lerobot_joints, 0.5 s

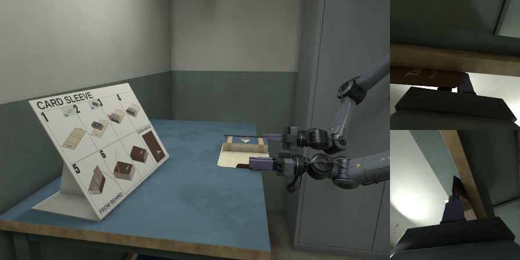R joints 37 27 -96 75 69 -28 -26, 606 -160 31, 100 0 0, 0 26 -97, 0. L joints 29 13 -72 59 55 -13 39, 665 113 20, 100 1 0, -1 100 7, 16. Torso joints 457. Base. Camera 704 993 359, 17 -95 -26, -99 -17 0
{"right_j1.pos": 36.7, "right_j2.pos": 27.4, "right_j3.pos": -96.4, "right_j4.pos": 75.3, "right_j5.pos": 69.4, "right_j6.pos": -27.7, "right_j7.pos": -25.8, "right_grip.pos": 0, "left_j1.pos": 29.4, "left_j2.pos": 13.1, "left_j3.pos": -72.1, "left_j4.pos": 59.2, "left_j5.pos": 55.0, "left_j6.pos": -12.8, "left_j7.pos": 39.0, "left_grip.pos": 17, "t1.pos": 457.3, "forward.pos": 0.0, "left.pos": 0.0, "turn_left.pos": 0.0}

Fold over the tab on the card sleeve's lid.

{"right_j1.pos": 34.3, "right_j2.pos": 29.1, "right_j3.pos": -91.6, "right_j4.pos": 78.3, "right_j5.pos": 67.5, "right_j6.pos": -25.5, "right_j7.pos": -6.1, "right_grip.pos": 20, "left_j1.pos": 29.2, "left_j2.pos": 10.8, "left_j3.pos": -71.6, "left_j4.pos": 57.3, "left_j5.pos": 54.9, "left_j6.pos": -12.3, "left_j7.pos": 42.4, "left_grip.pos": 16, "t1.pos": 457.9, "forward.pos": 0.0, "left.pos": 0.0, "turn_left.pos": 0.0}
